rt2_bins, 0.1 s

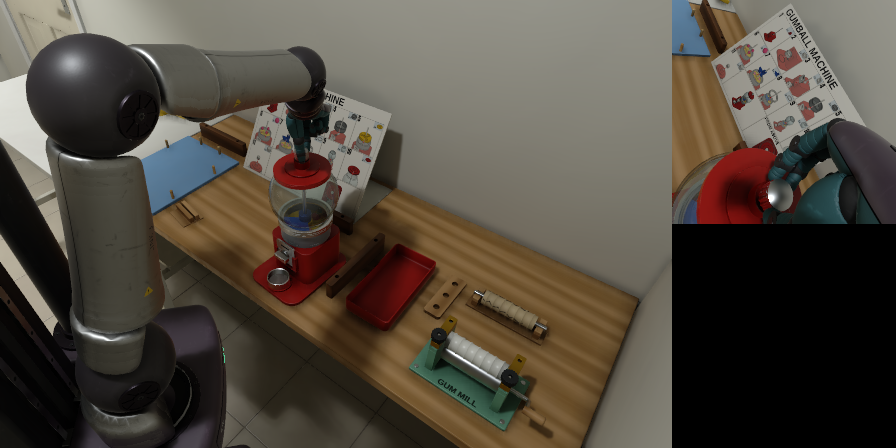R 334 412 324, 0 -1 -100, 19 98 -1, 20, tips 14 28 124, 25 64 126, 6 63 125, -9 40 58, -21 39 53. Base. Camera 264 -356 823, 13 73 -67, 98 -18 0

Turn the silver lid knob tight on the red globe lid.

0 128 128 128 127 128 101 241 128 128 128 128 128 128 128 128 128 128 128 128 128 128 128 128 128 128
